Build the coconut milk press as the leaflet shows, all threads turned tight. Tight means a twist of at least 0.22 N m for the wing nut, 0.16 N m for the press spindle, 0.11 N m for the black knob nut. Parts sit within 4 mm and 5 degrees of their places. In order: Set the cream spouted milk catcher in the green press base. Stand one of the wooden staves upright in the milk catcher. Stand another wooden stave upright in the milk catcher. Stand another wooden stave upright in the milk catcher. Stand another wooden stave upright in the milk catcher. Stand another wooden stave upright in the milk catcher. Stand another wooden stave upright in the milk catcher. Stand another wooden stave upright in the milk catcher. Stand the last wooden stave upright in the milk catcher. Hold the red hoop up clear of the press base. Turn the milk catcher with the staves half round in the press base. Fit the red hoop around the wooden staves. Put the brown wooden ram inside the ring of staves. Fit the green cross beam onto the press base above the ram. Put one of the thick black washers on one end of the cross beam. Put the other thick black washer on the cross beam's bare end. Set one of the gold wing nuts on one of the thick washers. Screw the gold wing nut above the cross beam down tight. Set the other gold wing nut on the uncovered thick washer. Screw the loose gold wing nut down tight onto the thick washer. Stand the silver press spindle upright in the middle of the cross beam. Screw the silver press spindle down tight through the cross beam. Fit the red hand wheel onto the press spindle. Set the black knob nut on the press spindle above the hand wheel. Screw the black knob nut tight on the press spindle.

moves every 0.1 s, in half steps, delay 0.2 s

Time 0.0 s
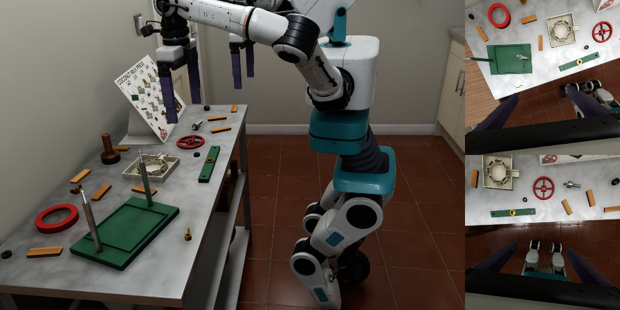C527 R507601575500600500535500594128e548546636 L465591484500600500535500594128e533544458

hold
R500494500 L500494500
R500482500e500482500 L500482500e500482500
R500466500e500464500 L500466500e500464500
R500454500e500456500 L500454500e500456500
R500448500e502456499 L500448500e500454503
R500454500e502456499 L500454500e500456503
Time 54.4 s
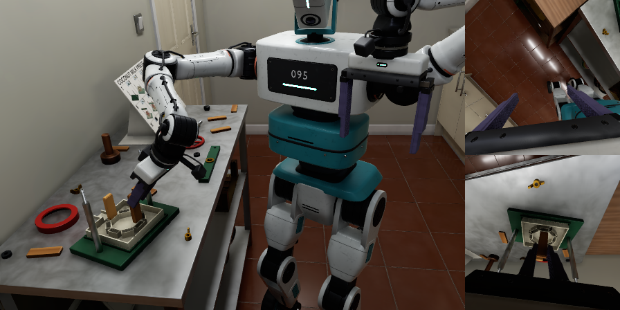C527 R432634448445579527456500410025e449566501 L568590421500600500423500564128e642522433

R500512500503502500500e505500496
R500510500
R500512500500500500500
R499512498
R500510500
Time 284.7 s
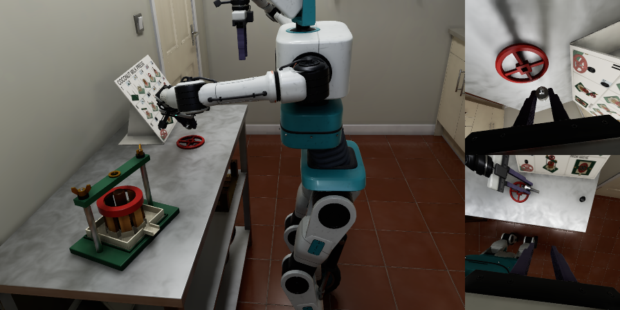C527 R507590620500600500517500599044e547555676 L448648600512572568407483534031e469579487

L472458382480500523500e516420418
L471460380477500523500e524420430
L471458380473500521500
L468458380471498521500
L467458378471498521500
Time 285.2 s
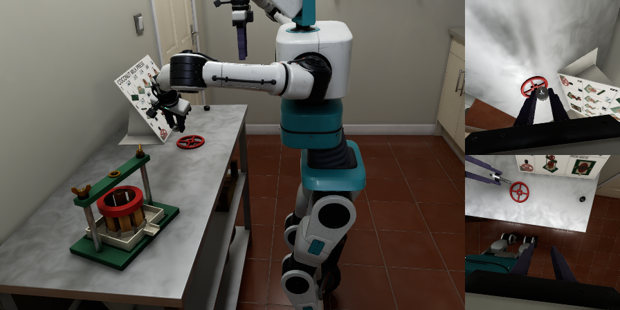C527 R507590620500600500517500599044e547555676 L441637567494584554413469538031e474557465

L467456378469498519500e539444453
L466456377468498521500e542446459
L467454375467500519500e541456462
L468454377468500518500e536478456
L467454375465498517500e532490457
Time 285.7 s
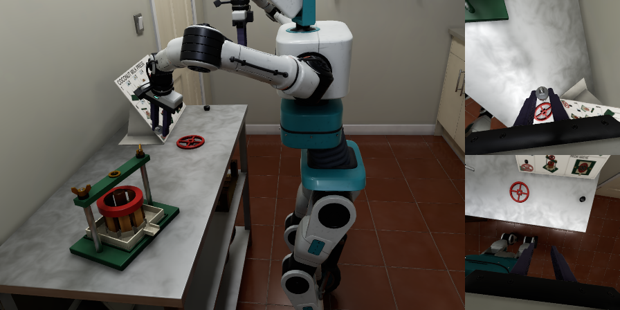C527 R507590620500600500517500599044e547554676 L433626536477592531418464545031e483544454

L467452375465498517500e529500459
L470450376464498516500e529500462
L474450375462500513500e528492470
L479448374459500510500e523498474
L482448371457500506500
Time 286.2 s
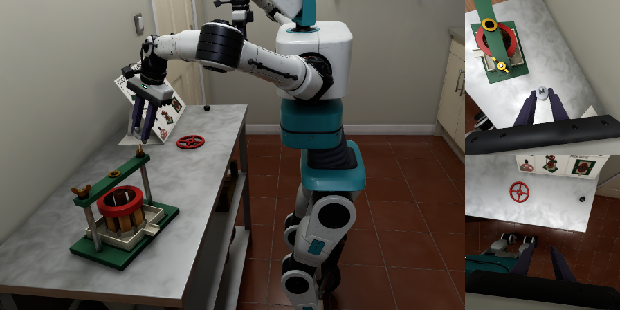C527 R507590620500600500516500599044e547554676 L424612499461592498423469556031e494541439

L485448372457500504500
L488454382458500502500e513506482
L492466394460500501500
L495478410467500501500
L497488428473500501500
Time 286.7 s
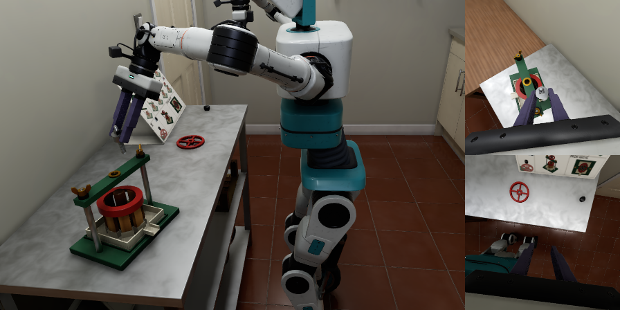C527 R507590620500600500517500599044e547554676 L421601469458585468425487565031e499542434

L497498448480500501500
L498506468486500498500e495520494
L499514483
L499514493
L500508500498500501500
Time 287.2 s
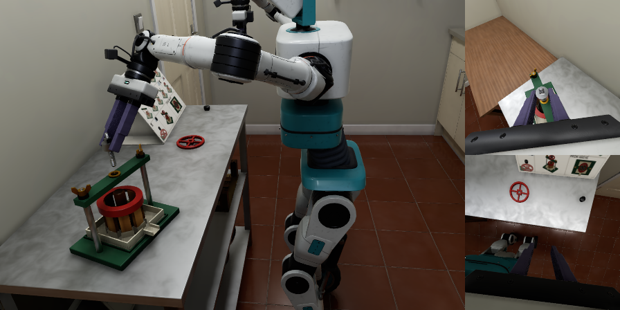C527 R507590620500600500517500599044e547555676 L420601454458577452425500566031e500546431

hold
hold
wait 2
L500502500
L498508501
L498512501502500499500
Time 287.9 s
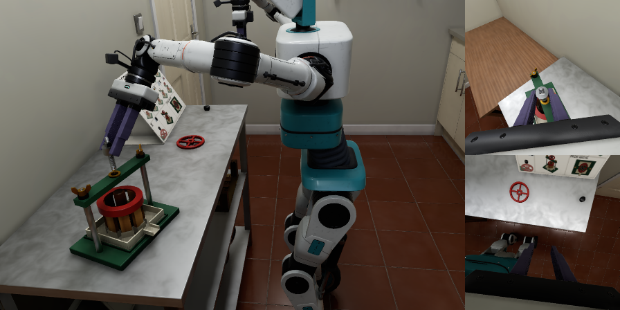C527 R507590620500600500517500599044e547555676 L420602453457577452425500566031e500547431

L498510501
L500508500
L500510500
L500510500
L500510500
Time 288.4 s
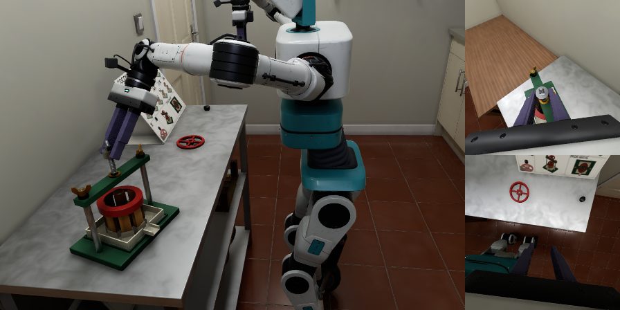C527 R507590620500600500517500599044e547555676 L420604454458577452425500566031e499548431

L501510502
L501510502
L500510500
L500510500
L500510500
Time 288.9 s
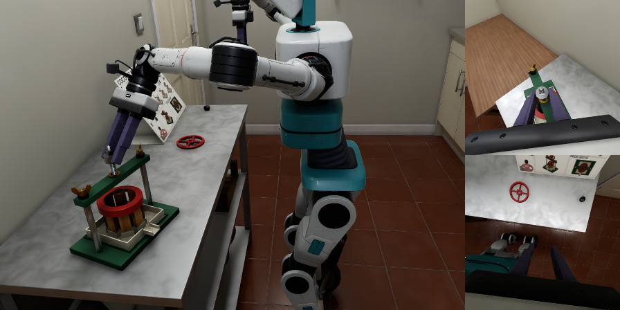C527 R507590620500600500517500599044e547555676 L420608454458577452425500566031e499549430

L500510500
L500510500
L500510500
L501508502
L501508502e498516494
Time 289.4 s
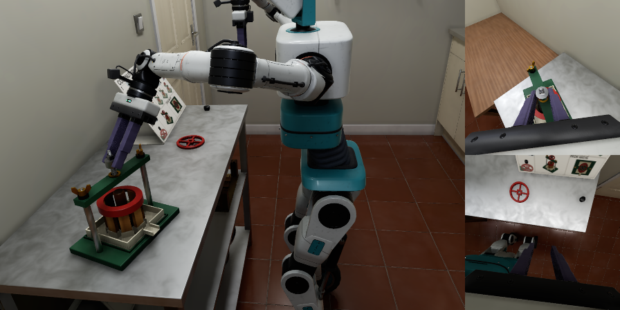C527 R507590620500600500517500599044e547555676 L420611454458577452425500566031e498550430

L500508500
hold
hold
hold
L500500500
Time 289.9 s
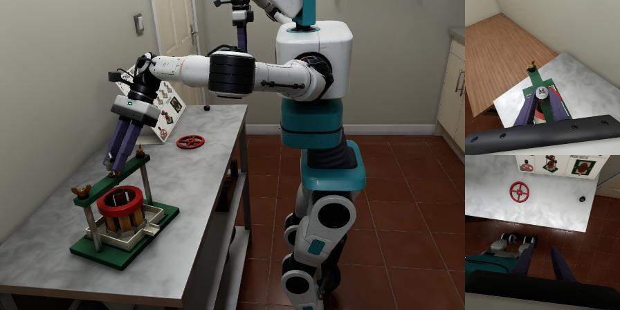C527 R507590620500600500517500599044e547554676 L420612454458577452425500566031e497552430

hold
hold
hold
L500500500500500500515
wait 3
L500502500502500499500
L500504500508500494500
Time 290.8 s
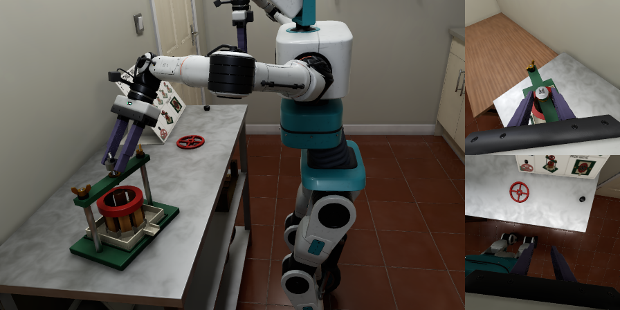C527 R507590620500600500517500599044e547554676 L420612454458577452425500566046e498552430

L501506502514500486500
L501502502521500481500
L501498502525500477500
L501498502527500476500
L501498502528500478500
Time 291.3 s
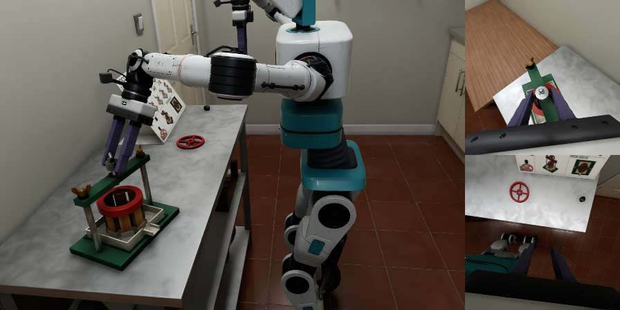C527 R507590620500600500517500599044e547554676 L420613454467587463425500566046e498553429

L501496502527500479500
L503498500525500477500
L501498502525500477500
L498498501524500478500
L500498500519500482500
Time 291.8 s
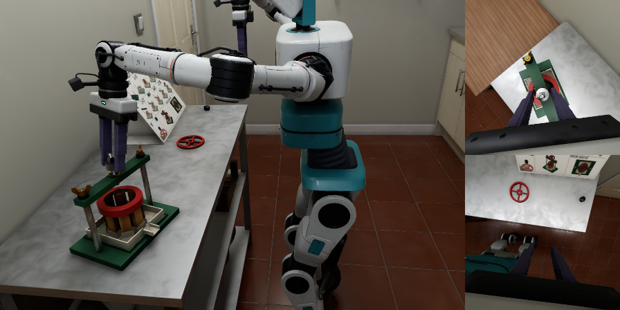C527 R507590620500600500517500599044e547554676 L420612454486598485425500566046e496554430

L500500500513482490500e490494513
L500500500505440496500
L500498500502406499500
L500500500500394500500
L500500500498400501473e503492500
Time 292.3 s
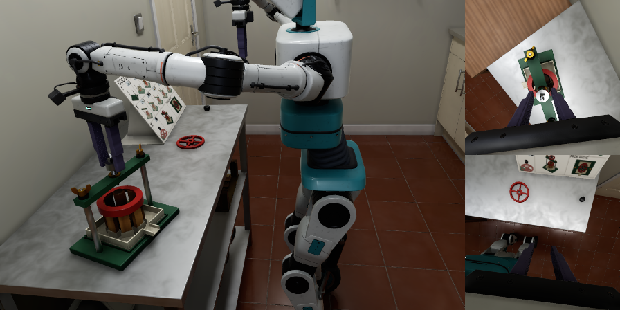C527 R507590620500600500517500599044e547554676 L420612454500600500413500549046e492554434

L500500500500420500500
L500500500500446500500
L500500500500474500500
hold
hold
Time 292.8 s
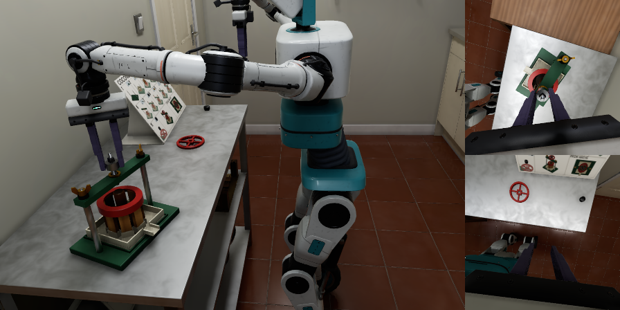C527 R507590620500600500517500599044e547554676 L420612454500600500405500469031e492553435

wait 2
L500500500500546500500
L500500500500592500500e502502499
L500502500500606500500
L500500500500608500500
L500500500500608500500e503504498
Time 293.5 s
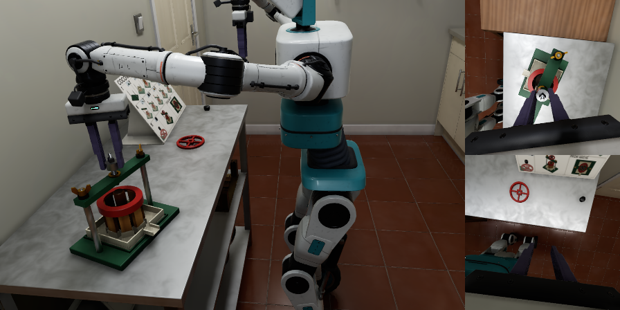C527 R507590620500600500517500599044e547554676 L420612454500600500400500502031e492553434

L500502500500608500500
L500502500500608500500
L500502500500608500500e499506498
L500502500500608500500
L500500500500608500500e502502499
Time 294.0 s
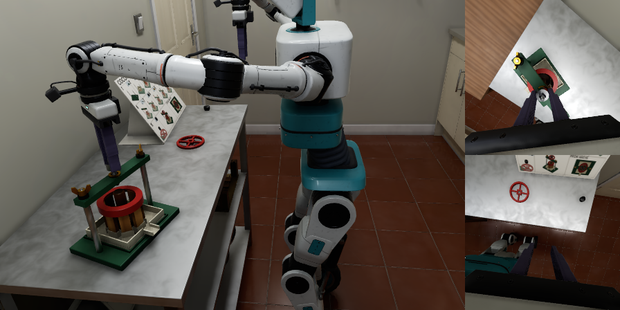C527 R507590620500600500517500599044e547554676 L421612454500600500460500592031e492555434

L498502501500608500500
L498502501500608500500
L498502501500608500500e502502499
L498502501500608500500
L498502501500610500500
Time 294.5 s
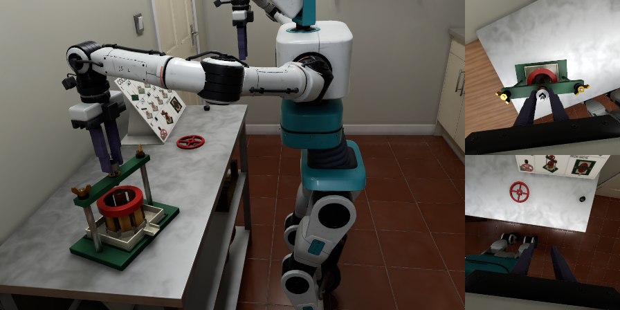C527 R508590620500600500517500599044e547554676 L421612454500600500558500581031e492556434

L498500501500610500500e500502500
L500502503500608500500
L500502503500608500500
L500500503500608500500e500502500
L501500502500608500500
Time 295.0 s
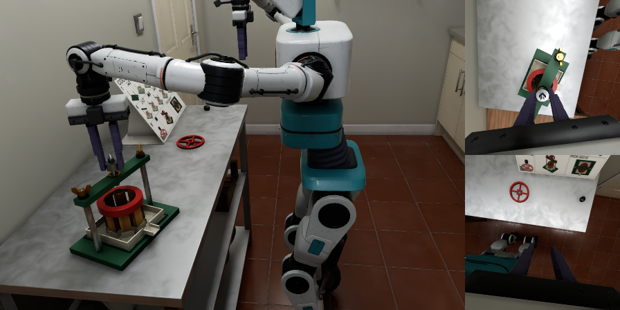C527 R507590620500600500517500599044e547554676 L420612454500600500600500491031e492558433

L501500502500608500500
L501500502500606500500e502500499
L501500502500598500500
L501500502500582500513
L501500502500548500500
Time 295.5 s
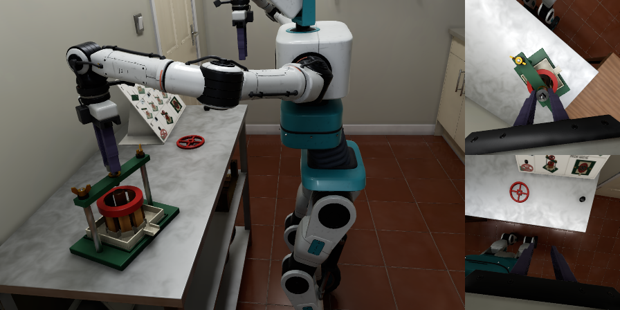C527 R507590620500600500517500599044e547554676 L420613454500600500544500410031e491558433

hold
hold
hold
hold
L499500498500492500500
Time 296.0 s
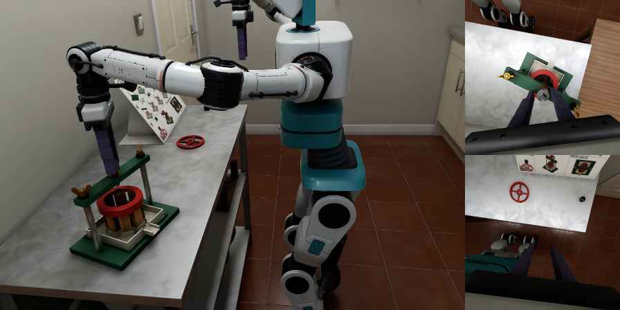C527 R507590620500600500517500599044e547555676 L420613455500600500516500401044e491559433

L500500500500454500500
L500500500500412500500e498496501
L502502499500394500500
L500500500500392500500
L500500500500392500500e501492502
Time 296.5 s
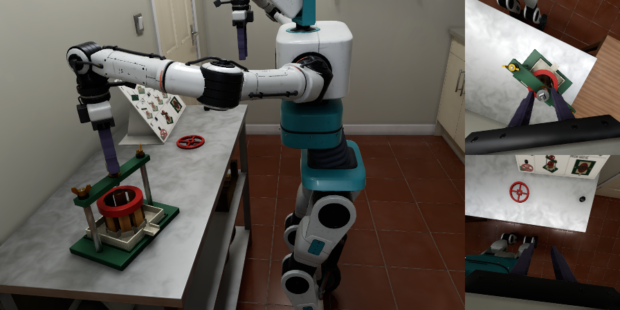C527 R507590620500600500517500599044e547554676 L420613454500600500557500418044e492558433

L500500500500392500500
L500498500500392500500
L500500500500392500500e503494500
L500500500500392500500
L500500500500392500500
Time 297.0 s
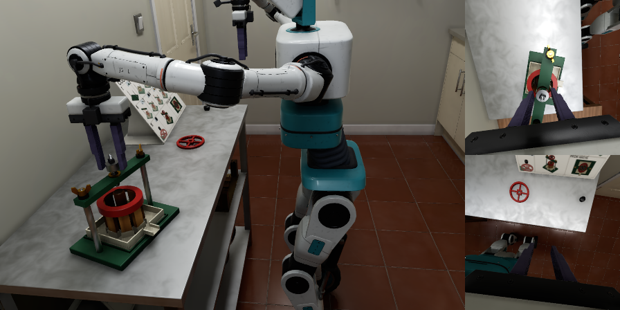C527 R507590620500600500517500599044e547554676 L420613454500600500600500497044e492558433

L500500500500392500500
L500500500502392499500e500494503
L500500500502392499500
L500500500500392500500
L501500502500392500500e503492500
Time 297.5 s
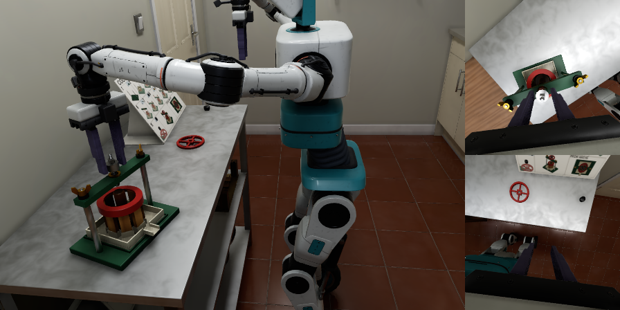C527 R507590620500600500517500599044e547555676 L420613454500600500544500590044e492556434

L500500500500392500500
L500500500500392500500
L500502500500392500500
L500500500500392500500e501492502
L500500500500392500500
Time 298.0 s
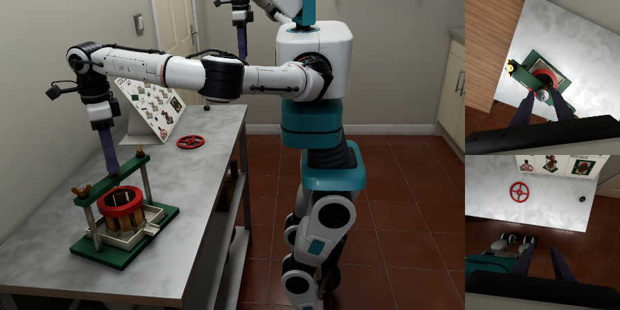C527 R507590620500600500517500599044e547554676 L420613454500600500454500589044e492555434

L500498500500392500500
L500500500500392500500e503496500
L500500500501392502500
L500500500501396502475e503492500
L499500498500410500500
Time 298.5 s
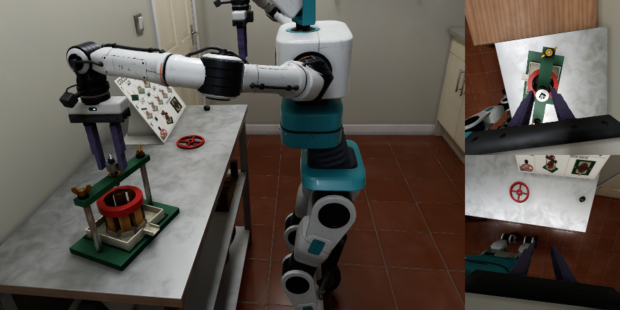C527 R507590620500600500516500599044e547554676 L420613454500600500400500495044e492554434

L500500500500430500500
L500500500500462500500
hold
hold
L500500500500500500500
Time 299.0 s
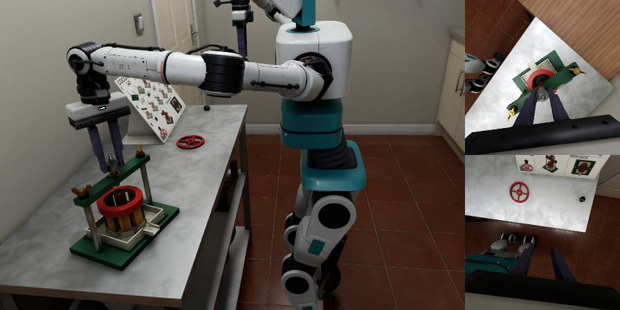C527 R507590620500600500517500599044e547555676 L420613454500600500422500437031e493553434

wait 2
L500500500500546500500
L500500500500592500500e500498500
L500500500500608500500
L500500500500608500500
L500500500500608500500
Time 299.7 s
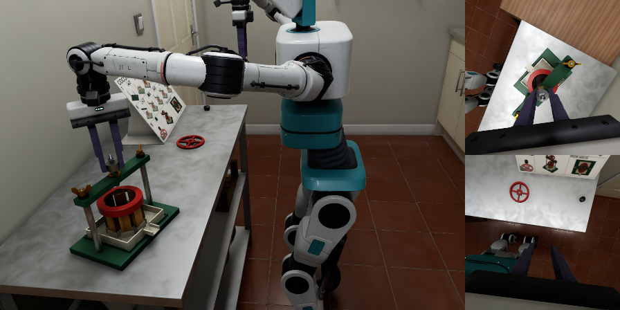C527 R507590620500600500516500599044e547554676 L420613454500600500406500467031e493553434

L500500500500608500500e500500500
L500500500500608500500
L500500500500608500500
L500500500500608500500
L500500500500608500500e498500501
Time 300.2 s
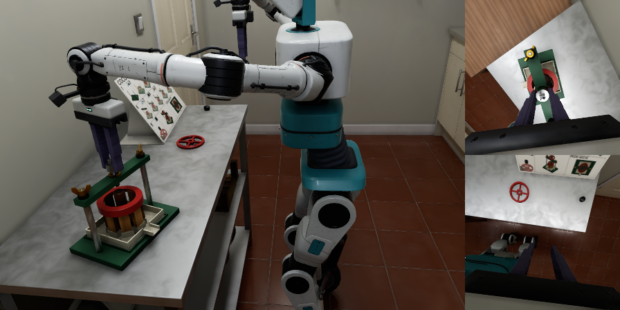C527 R507590620500600500517500599044e547554676 L420613454500600500431500572031e492555434

L500500500500608500500
L500500500500608500500
L498500501500608500500
L498500501500608500500e500502500
L498500501500608500500
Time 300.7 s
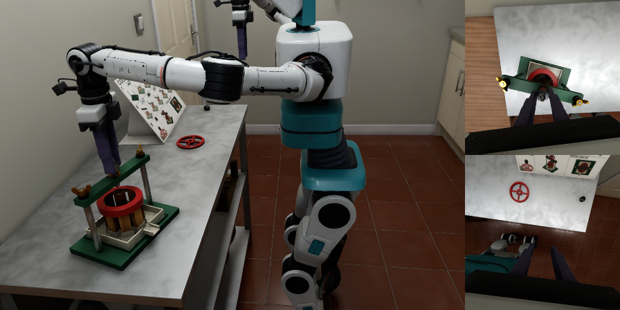C527 R507590620500600500517500599044e547555676 L421613454500600500527500596031e492557434

L498500501500610500500
L498500501500610500500e503500500
L498500501500608500500
L500500503500608500500
L501500502501608502500
